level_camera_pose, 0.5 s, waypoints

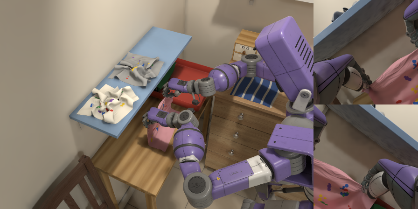R 9 1001 983, -44 87 22, -77 -49 40, 0, tips 16 45 122, 21 57 125, 4 54 124, -12 52 122. L -73 1002 822, -44 87 22, 77 49 -40, 0, tips 12 -44 124, 23 -46 124, 4 -55 127, -13 -47 121. Base. Camera 1168, -3 73 68, 100 4 0
R502750496456587522423451540000t500500500i500500500m500500500r500500500 L482751455456587522577549460000t500500500i500500500m500500500r500500500 B500500500

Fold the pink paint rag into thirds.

R500753497457588521422452540000t502515493i499487495m501497498 L479753457458588521579547460000t506477490i496511495m501511495
